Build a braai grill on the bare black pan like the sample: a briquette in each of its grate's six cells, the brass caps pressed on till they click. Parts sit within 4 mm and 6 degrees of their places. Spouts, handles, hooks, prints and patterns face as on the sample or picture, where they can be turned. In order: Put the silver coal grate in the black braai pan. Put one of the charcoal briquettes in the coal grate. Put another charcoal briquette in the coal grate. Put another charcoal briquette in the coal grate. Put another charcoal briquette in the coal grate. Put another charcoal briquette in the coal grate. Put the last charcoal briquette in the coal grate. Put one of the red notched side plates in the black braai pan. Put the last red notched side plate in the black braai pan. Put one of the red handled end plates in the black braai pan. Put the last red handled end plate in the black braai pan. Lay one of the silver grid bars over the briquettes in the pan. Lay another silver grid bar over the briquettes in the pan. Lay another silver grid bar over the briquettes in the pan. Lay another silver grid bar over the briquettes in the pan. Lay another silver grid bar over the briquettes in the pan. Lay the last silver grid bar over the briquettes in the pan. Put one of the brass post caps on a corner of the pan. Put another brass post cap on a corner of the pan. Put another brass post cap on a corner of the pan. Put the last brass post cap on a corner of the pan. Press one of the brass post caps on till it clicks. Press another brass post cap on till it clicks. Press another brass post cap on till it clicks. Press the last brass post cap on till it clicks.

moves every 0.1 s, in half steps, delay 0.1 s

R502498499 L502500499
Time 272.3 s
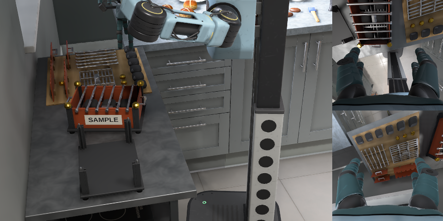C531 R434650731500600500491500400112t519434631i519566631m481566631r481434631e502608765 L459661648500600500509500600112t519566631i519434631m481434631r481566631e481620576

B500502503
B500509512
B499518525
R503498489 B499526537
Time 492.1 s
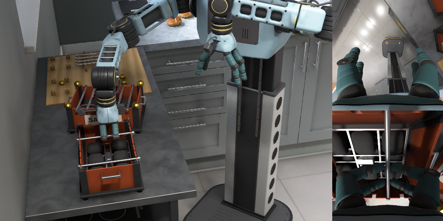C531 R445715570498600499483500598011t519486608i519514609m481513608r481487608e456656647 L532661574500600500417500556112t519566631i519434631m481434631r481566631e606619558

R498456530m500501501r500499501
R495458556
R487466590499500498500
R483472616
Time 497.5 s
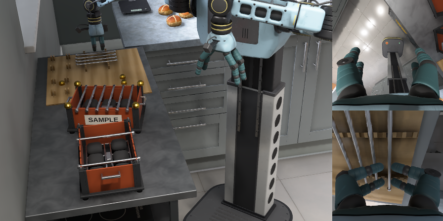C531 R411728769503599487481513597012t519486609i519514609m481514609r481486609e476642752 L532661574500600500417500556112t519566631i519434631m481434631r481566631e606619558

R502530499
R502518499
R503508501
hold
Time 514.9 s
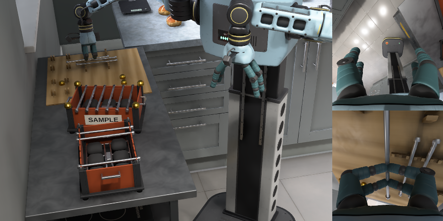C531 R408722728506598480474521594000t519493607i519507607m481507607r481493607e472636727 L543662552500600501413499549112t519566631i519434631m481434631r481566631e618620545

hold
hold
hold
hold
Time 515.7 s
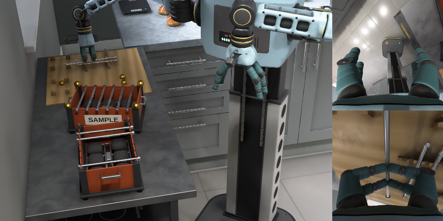C531 R407723728506598479473521594000t519493607i519507607m481507607r481493607e472637725 L544662552500600500413500549112t519566631i519434631m481434631r481566631e618619544

hold
hold
hold
R508490480
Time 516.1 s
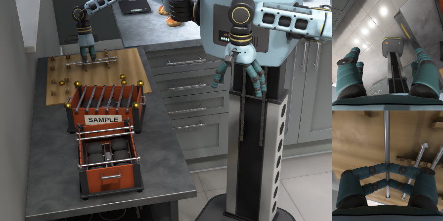C531 R407723728506598479473522594000t519493607i519507607m481507607r481493607e472637725 L543661553500600500413500549112t519566631i519434631m481434631r481566631e618619544

R513484460
R519476427503502501500
R526466401
R531460381504502503500
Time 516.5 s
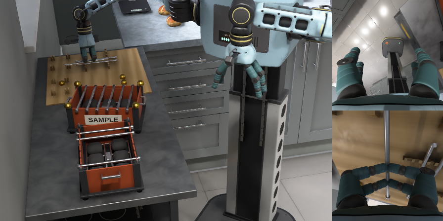C531 R409721721506598480474521594000t519493607i519507607m481507607r481493607e475631726 L543661553500600500413500549112t519566631i519434631m481434631r481566631e618619544

R535456370504502503500
R535456367e512458496
R534454368503502501500t500508495r500513488e503466492
R534456368503502501500e497472490
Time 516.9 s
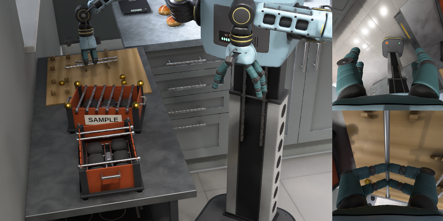C531 R413715702504598483474518595000t519493607i519507607m481507607r481493607e477624726 L543661553500600500413500549112t519566631i519434631m481434631r481566631e618619544

R533456366503502501500
R535456366503502501500
R535454366503502501500
R535456367503502501500
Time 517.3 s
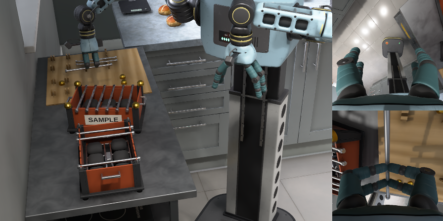C531 R419707677503599486475515596000t519493607i519507607m481507607r481493607e474619723 L543661553500600500413500549112t519566631i519434631m481434631r481566631e618619544

R535456367503502501500
R535458367503502501500
R535460366e440524461
R535468366503502501500e429540453
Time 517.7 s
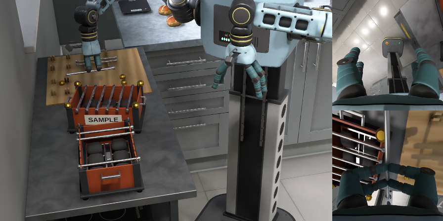C531 R424700655503599488476512596000t519493607i519507607m481507607r481493607e466619717 L543661553500600500413500549112t519566631i519434631m481434631r481566631e618619544

R534474364
R535482363503502501500
R535490363503504501500
R537498362503504501500
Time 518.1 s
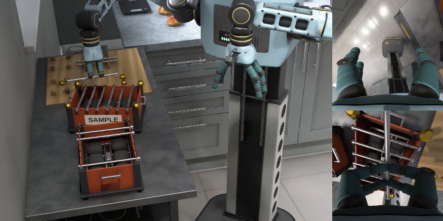C531 R429696635502600490477510597000t519493607i519507607m481507607r481493607e456626710 L543661553500600500413500549112t519566631i519434631m481434631r481566631e618619544

R536506360
R537510362503502501500
R537514362504502503500
R537514362
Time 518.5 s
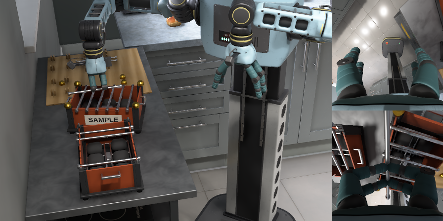C531 R435697609502600493479507597000t519493607i519507607m481507607r481493607e442646686 L543661553500600500413500549112t519566631i519434631m481434631r481566631e618619544

R537516362502502504500
R537516362504502503500
R536516365504502503500
R535516363504502503500
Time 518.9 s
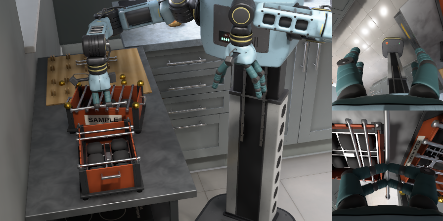C531 R440700589502600495480505598000t519493607i519507607m481507607r481493607e441656667 L543661553500600500413500549112t519566631i519434631m481434631r481566631e618619544

R535516363
R535516363502502504500
R535516366502502504500
R534516377503500505500
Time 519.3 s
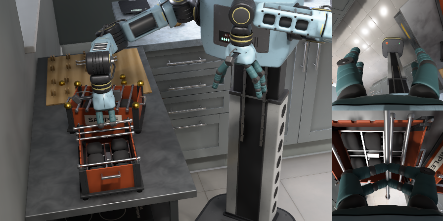C531 R445703566502600498482502598000t519493607i519507607m481507607r481493607e447660643 L543661553500600500413500549112t519566631i519434631m481434631r481566631e618619544

R528516392502500504500
R519520423
R510524454499500503500
R503520480i500487487
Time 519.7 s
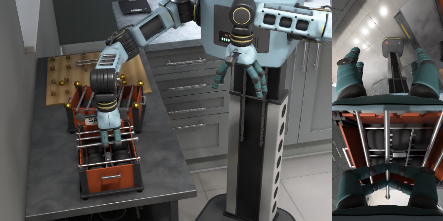C531 R451706546501600501482499598000t519493607i519507607m481507607r481493607e460657621 L544661553500600500413500549112t519566631i519434631m481434631r481566631e618619544

hold
hold
hold
hold
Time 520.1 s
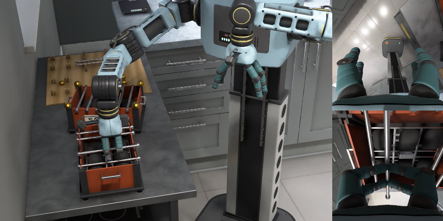C531 R451708544500600500482500598000t519493607i519507607m481507607r481493607e461657620 L544661553500600500413500549112t519566631i519434631m481434631r481566631e619619544

hold
hold
hold
R501498506
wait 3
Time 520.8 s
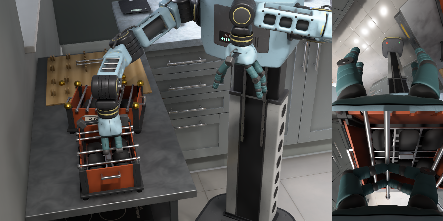C531 R451709544500600500482500598000t519493607i519507607m481507607r481493607e460658621 L544661553500600500413500549112t519566631i519434631m481434631r481566631e618619544

R498506505
R495514507500502500500
R495520507
R496520506
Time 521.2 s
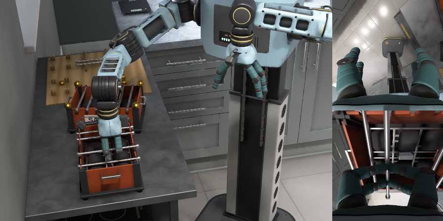C531 R450710545500600500482500598000t519493607i519507607m481507607r481493607e460658621 L544661553500600500413500549112t519566631i519434631m481434631r481566631e618619544

R500520504
R502518504
R502512504
R502506504
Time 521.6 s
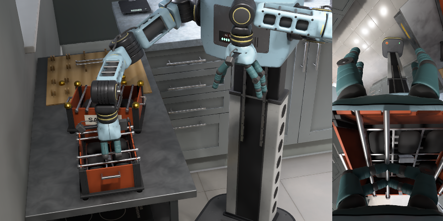C531 R450713545500600500483500598000t519493607i519507607m481507607r481493607e460659621 L544661553500600500413500549112t519566631i519434631m481434631r481566631e618619544

hold
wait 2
Rt500504497i500493494m500493495r500507495
Rt500501500i500501500m500501500r500500499
Rt500498500i500502500m500502500r500498500
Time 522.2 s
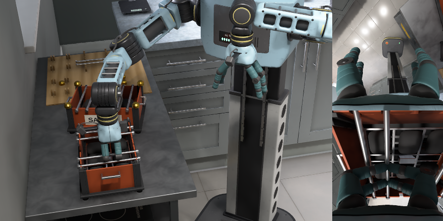C531 R450714545500600500483500598000t519493607i519507607m481507607r481493607e460660621 L544661553500600500413500549112t519566631i519434631m481434631r481566631e619619544

Rt500496500i500504500m500504500r500496500
Rt500495500i500504500m500504500r500496500
Rt500497500
Rt500498501i500503501r500498501
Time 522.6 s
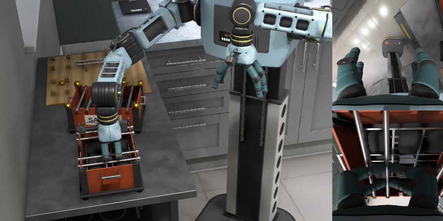C531 R450714545500600500483500599006t519488607i519511607m481511607r481489607e460660621 L544661553500600500413500549112t519566631i519434631m481434631r481566631e618619544

Rt500498501m500502501r500498501
R502490504i500502501r500498501
R501472506i500502501m500502502r500498502
R498460519t500499501
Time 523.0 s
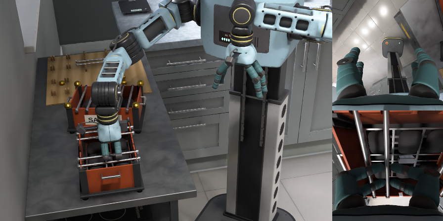C531 R450713545500600500483500599010t519486608i519513608m481513608r481487608e460660621 L544661553500600500413500549112t519566631i519434631m481434631r481566631e618619544

R494460541501500502500
R490470573
R486478604503500501500
R481482626504500500500
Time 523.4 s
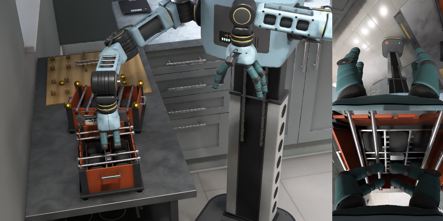C531 R448708552499600500483500599012t519486609i519514609m481514609r481486609e455659627 L544661553500600500413500549112t519566631i519434631m481434631r481566631e619619544

R479486639
R481486642506500499500
R481488642506500499500
R481486642508500498500
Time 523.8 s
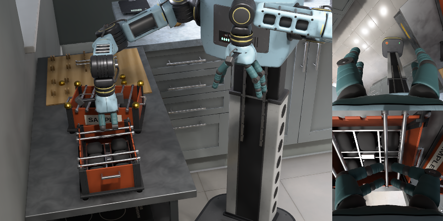C531 R444705577498600502483498599012t519486609i519514609m481514609r481486609e444660652 L543661553500600500413500549112t519566631i519434631m481434631r481566631e619619544

R481488642
R481486642506500499500
R481486642507500501500
R481486642507500501500
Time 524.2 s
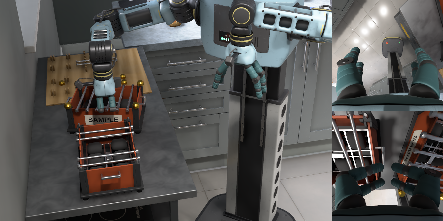C531 R441703597498600504483496598012t519486609i519514609m481514609r481486609e441656669 L543661553500600500413500549112t519566631i519434631m481434631r481566631e618619544

R481486642
R481486642506500499500
R481488642506498499500
R481490642508498498500
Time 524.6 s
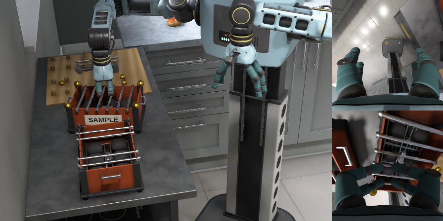C531 R437701624498600507483492598012t519486609i519514609m481514609r481486609e446639696 L543661553500600500413500549112t519566631i519434631m481434631r481566631e618619544

R481494642506500499500e569406591
R481498642506500499500e577416584
R482504640504500500500
R482510640505500502500
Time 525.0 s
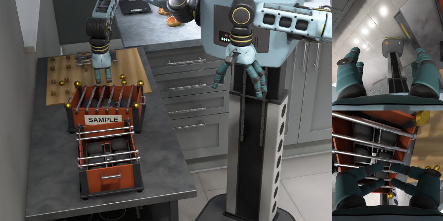C531 R434701644498599510482490598012t519486609i519514609m481514609r481486609e455626708 L543661553500600500413500549112t519566631i519434631m481434631r481566631e618619544

R482516640507500501500
R482522640
R482524637507500501500
R482526637
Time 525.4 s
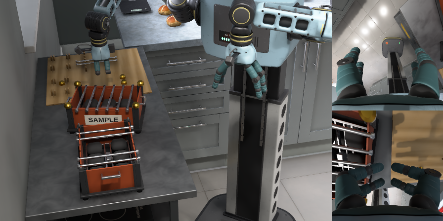C531 R430704667498599512482487598012t519486609i519514609m481514609r481486609e468616717 L543661553500600500413500549112t519566631i519434631m481434631r481566631e618619544

R482528637505500502500e549482522
R482528637505500502500e544490520
R481528638505500502500e536496518
R481528638505500502500e528500515
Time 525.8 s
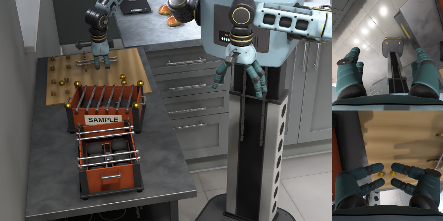C531 R426710693497599515482485597012t519486609i519514609m481514609r481486609e479612722 L543661553500600500413500549112t519566631i519434631m481434631r481566631e618619544

R482528637505500502500e522504513
R482528637507500501500e515510512
R482528637
R482528637505500502500
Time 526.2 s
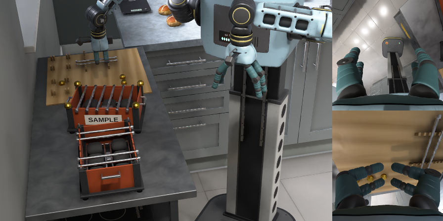C531 R422715716497598518482482597012t519486609i519514609m481514609r481486609e482613724 L543661553500600500413500549112t519566631i519434631m481434631r481566631e618619544

R482528635505500502500
R482526631505500502500
R483526621505498502500e495538512
R487526599505498502500e492540511
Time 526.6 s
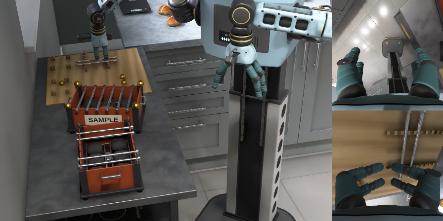C531 R419719735497598519482481596012t519486609i519514609m481514609r481486609e482617726 L543661553500600500413500549112t519566631i519434631m481434631r481566631e618619544

R492528567
R494524537
R497514515
hold
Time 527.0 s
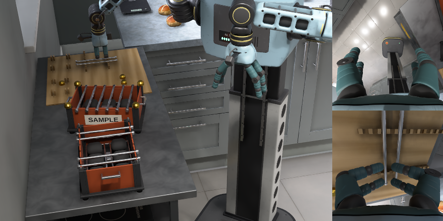C531 R418724747496598521482479596012t519486609i519514609m481514609r481486609e480623727 L543661553500600500413500549112t519566631i519434631m481434631r481566631e618619544

hold
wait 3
R504500498
hold
hold
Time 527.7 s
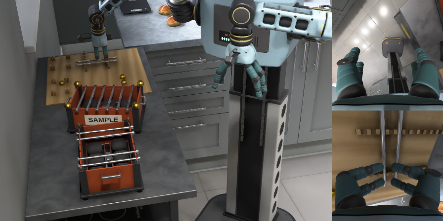C531 R417724747496598521482478596012t519486609i519514609m481514609r481486609e480623727 L543661553500600500413500549112t519566631i519434631m481434631r481566631e618619544

R504498498
hold
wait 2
R493508499
R485516497
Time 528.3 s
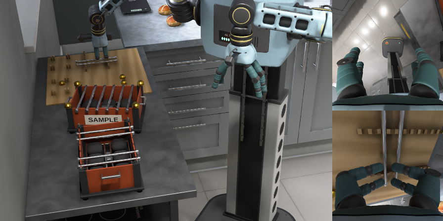C531 R418724746496598521482478596012t519486609i519514609m481514609r481486609e480623727 L543661553500600500413500549112t519566631i519434631m481434631r481566631e618619544

R485528497
R492536497
R497538499
R503532501
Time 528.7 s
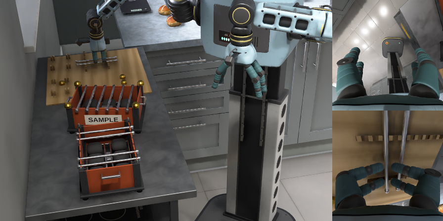C531 R415730746496598521482479596012t519486609i519514609m481514609r481486609e476627726 L543661553500600500413500549112t519566631i519434631m481434631r481566631e618619544

R503520501
hold
hold
hold
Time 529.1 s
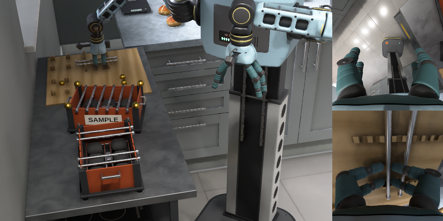C531 R415733746496598521482478596012t519486609i519514609m481514609r481486609e475629726 L543661553500600500413500549112t519566631i519434631m481434631r481566631e618619544

hold
Rt500505500i500495501m500495500r500505500
hold
Rt500505500i500495500m500495500r500505500
Rt500505500i500499500m500500499r500505500
Rt500502498i500496497m500496497r500504497
